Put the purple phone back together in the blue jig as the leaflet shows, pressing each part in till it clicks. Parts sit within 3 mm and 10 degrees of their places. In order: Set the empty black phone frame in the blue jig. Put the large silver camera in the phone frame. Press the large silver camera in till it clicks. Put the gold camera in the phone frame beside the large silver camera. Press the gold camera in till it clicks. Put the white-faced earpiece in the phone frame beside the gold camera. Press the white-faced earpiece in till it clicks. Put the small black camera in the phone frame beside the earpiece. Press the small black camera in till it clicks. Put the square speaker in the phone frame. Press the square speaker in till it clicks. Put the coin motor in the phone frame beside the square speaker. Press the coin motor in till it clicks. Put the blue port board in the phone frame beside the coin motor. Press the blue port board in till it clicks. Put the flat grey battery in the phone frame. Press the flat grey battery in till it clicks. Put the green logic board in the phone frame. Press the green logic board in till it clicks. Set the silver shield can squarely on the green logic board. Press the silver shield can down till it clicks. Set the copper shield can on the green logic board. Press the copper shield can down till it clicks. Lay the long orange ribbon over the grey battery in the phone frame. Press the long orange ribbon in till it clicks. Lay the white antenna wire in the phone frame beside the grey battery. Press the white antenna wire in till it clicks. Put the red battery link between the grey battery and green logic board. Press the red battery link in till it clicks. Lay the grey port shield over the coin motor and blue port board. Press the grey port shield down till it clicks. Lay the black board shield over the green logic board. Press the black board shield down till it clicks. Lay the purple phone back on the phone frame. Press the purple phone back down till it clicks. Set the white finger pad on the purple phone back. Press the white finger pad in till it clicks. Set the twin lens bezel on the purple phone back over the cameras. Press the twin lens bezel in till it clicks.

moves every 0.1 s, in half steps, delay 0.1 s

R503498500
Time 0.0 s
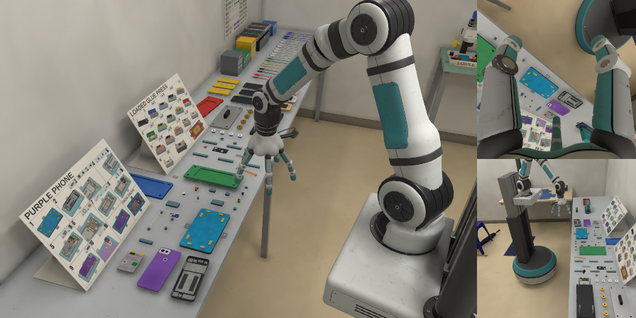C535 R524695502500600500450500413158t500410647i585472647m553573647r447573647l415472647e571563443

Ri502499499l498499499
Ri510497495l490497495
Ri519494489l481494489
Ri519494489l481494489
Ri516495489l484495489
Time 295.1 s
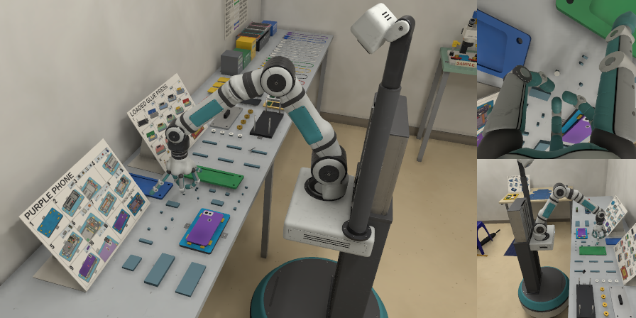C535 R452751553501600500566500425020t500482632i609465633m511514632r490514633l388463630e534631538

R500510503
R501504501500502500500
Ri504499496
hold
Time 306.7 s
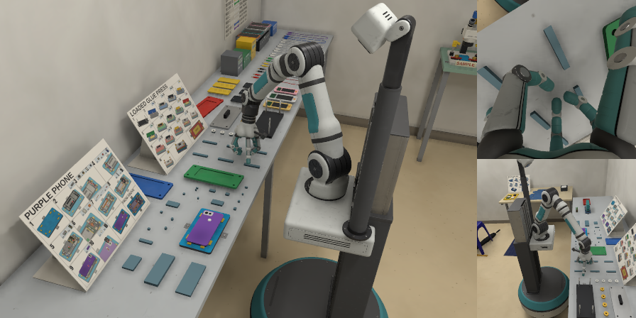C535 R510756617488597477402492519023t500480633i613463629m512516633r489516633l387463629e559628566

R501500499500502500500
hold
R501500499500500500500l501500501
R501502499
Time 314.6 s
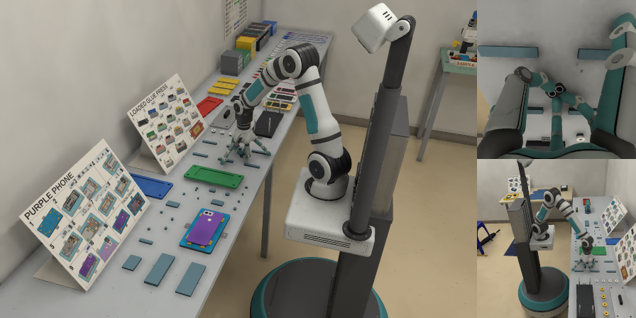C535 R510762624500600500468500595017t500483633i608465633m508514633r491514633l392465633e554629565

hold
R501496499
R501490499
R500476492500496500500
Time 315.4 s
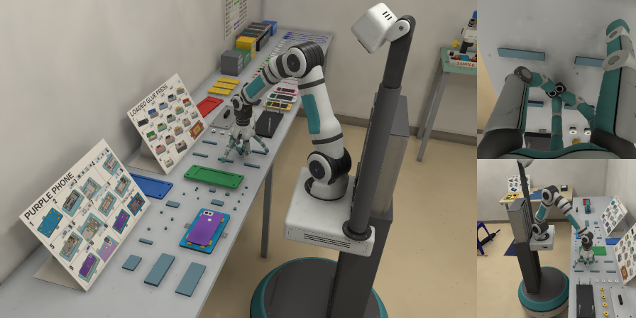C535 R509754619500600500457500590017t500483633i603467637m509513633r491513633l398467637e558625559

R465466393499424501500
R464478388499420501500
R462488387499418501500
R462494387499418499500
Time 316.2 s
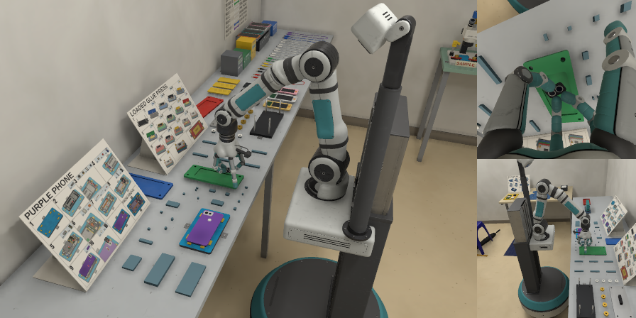C535 R493746571501600501400501494017t500483633i601467638m509513633r491513633l399467638e564619538

R462502387497418500500
R462504387497418500500
R461506386497418500500
R463510396497424500500
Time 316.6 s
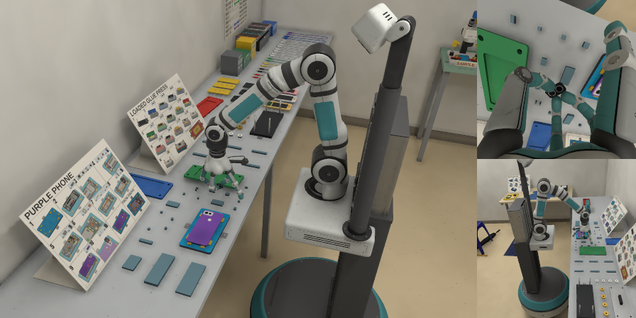C535 R485746546500600501422501438017t500483633i601467638m509513633r491513633l399467638e562619533

R469516409497434500500
R477520433499452501500
R487526458499470501500
R493522480499484501500
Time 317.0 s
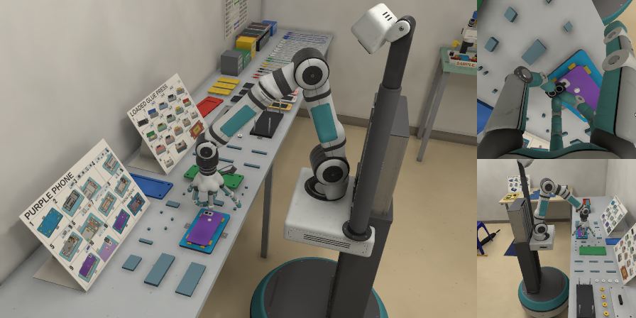C535 R479750526501600501461501408017t500483633i601467638m509513633r491513633l399467638e555620529

hold
R500500500
hold
hold
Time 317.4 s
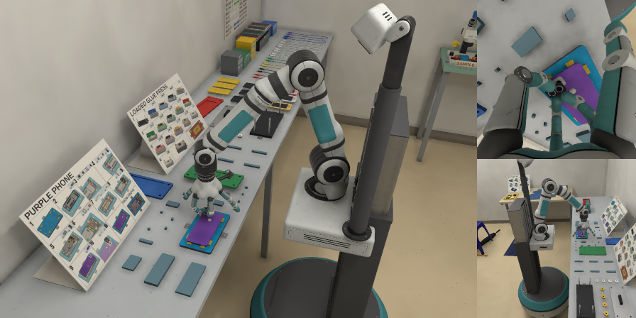C535 R477753523500600501468501405017t500483633i601467638m509513633r491513633l399467638e552621528

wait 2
R502498504
hold
R503498503
hold
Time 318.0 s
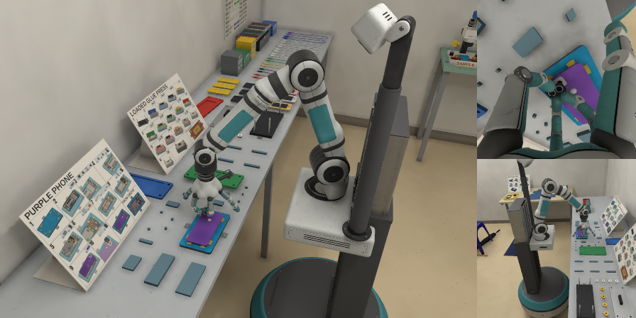C535 R477753524500600500467500405017t500483633i601467638m509513633r491513633l399467638e552621528

hold
R501508501500502500500
R503518500
R503518500500502500500t500504497m501497499r499498499
R501512501
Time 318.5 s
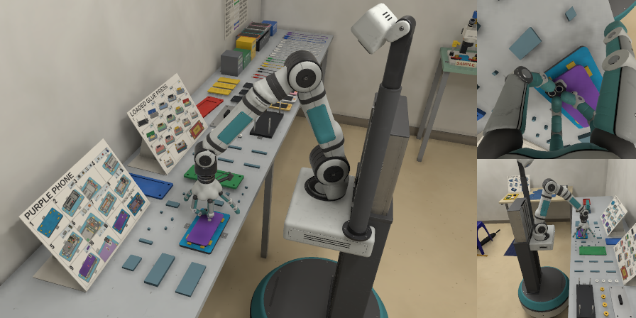C535 R478756523500600501466501406017t500483633i601467638m509513633r491513633l399467638e551622528

R501506501
hold
hold
Rt500502499m501498500r500499500
Rt500500501m500499500r500499500
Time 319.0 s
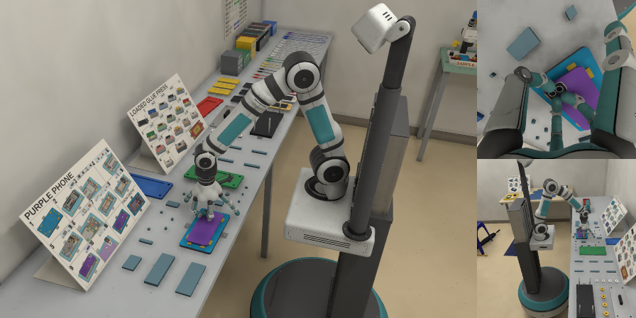C535 R477757523500600501466501406017t500483633i601467638m509513633r491513633l399467638e550622528

Rt500499500m500501500r500501500
Rm501501500r499501500
Rt500498500m501502500
Rt500498500m502502500r498502500
Rt500494500i501500500m504504500r496504500l499500500
Rt500494500i506498496m505505500r496505500l494498496
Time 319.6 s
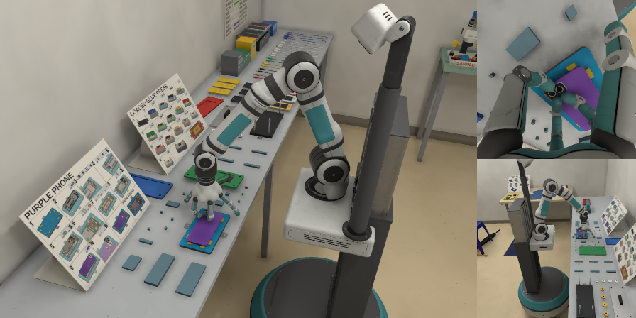C535 R477757523500600501466501406020t500481633i601467638m509515633r490515633l399467638e550622528

Rt500496500i508498494l492498494
Ri508498493l492498493
Ri507498494m501502500l494498495
Rm501501500l496499496
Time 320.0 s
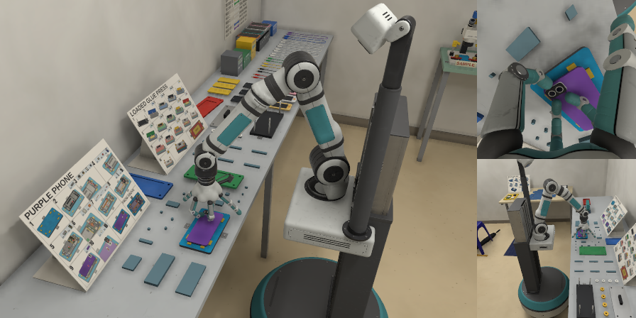C535 R477757523500600501466501406031t500476633i608465633m513519633r486519633l392465633e550622528

Rm501501500
hold
Rr500500499l498499498
Rl498499498
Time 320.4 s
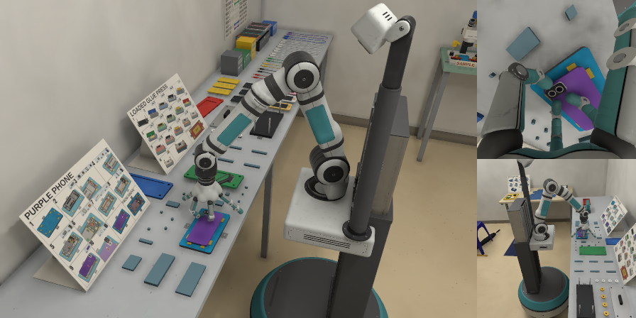C535 R477757523500600500466500406032t500476633i612464629m514519632r486519633l391465633e550622528

R501496501
R501492501l496499496
R501486501l496499496
R501484501
R501486501l497499498
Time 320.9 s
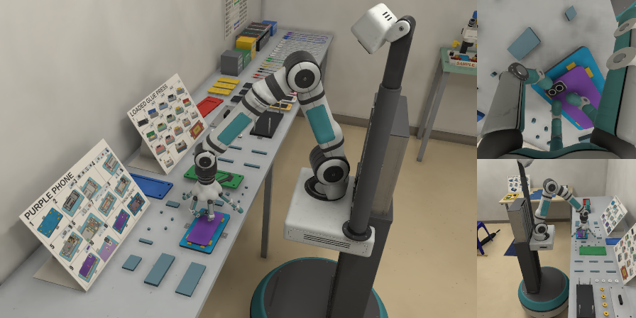C535 R477756523500600501466501406032t500476633i612464629m514520633r486519632l391465632e550622528

hold
Rl497499497
hold
hold
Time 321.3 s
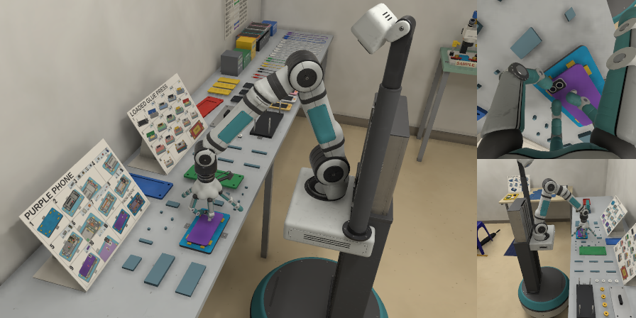C535 R477754524500600501466501406032t500476633i612464629m514520633r486519632l388464630e552622528

R501488499
R500480492497500500500
R495488482494500503500
R490504478492500503500
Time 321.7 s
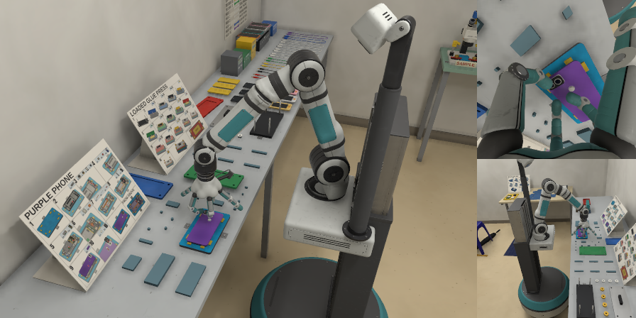C535 R477752522500600499466499406032t500476633i612464629m514520633r486519632l387464629e553621528

R492516482493500502500
R497522489494500503500
R501524496
R503524500
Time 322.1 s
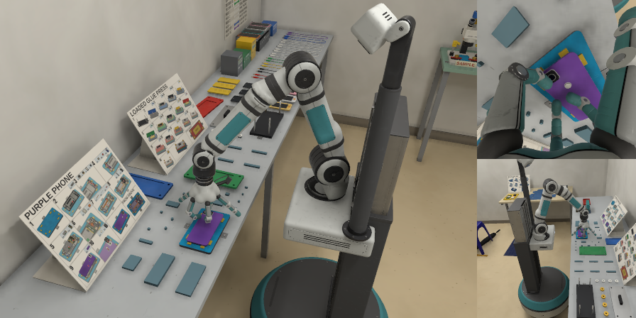C535 R475756518498600495466494406032t500476633i612464629m514520633r486519632l387464629e550622527

R501524501
R503526500
R503524500t500496505
R503518500t500495506m499500501r499501501
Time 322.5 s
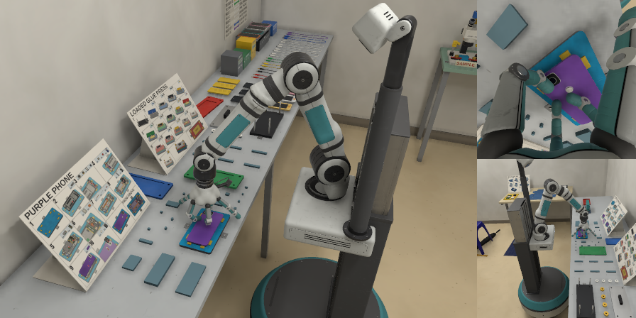C535 R475758518497600495466495406029t500480627i612464629m515519631r486519631l387464629e548623527

R503496500t500494508m499500502
R503474500t500493509r499501502
R504474501t500493508
Rt500498501
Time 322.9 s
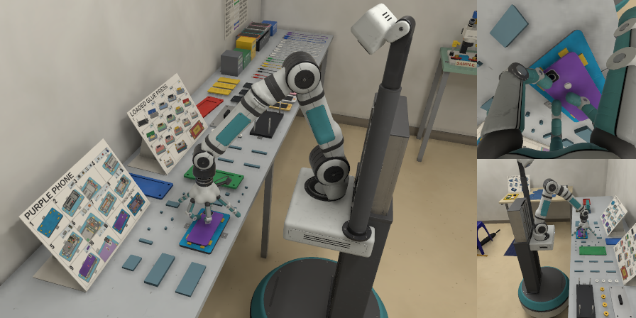C535 R475755518498600495466494406033t500474635i612464629m514519633r486520633l387464629e550622527

Rt500502498
Rt500503497
R501494501t500501498m501501500
R506472500t500497499m503504500r498503500
R514446497501500499500t500493499m505506500r496506500
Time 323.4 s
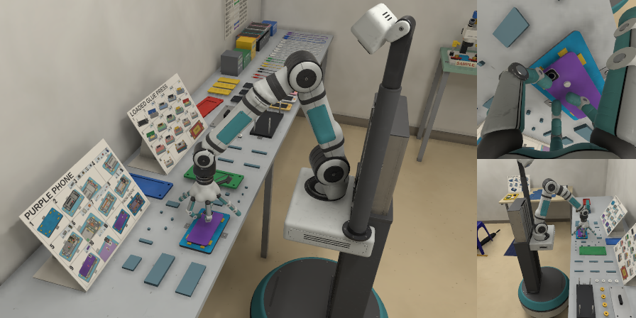C535 R475754518498600495466494406033t500475634i612464629m514519633r485520633l387464629e551622527

R528414490504500498500t500490503m506508503r494509503
R539394487506500497500t500491506m506509507r494509507
R547392484506500497500t500494505
R552404482506500497500
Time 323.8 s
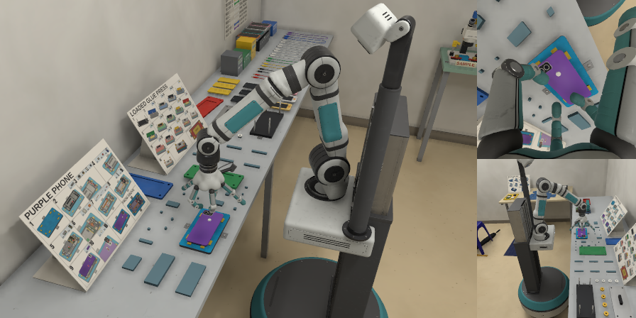C535 R481737516499600497466497406052t500466636i612464629m520527636r480527636l387464629e566618528

R550436483m501501501r499501501
R543466485
R525486493
hold
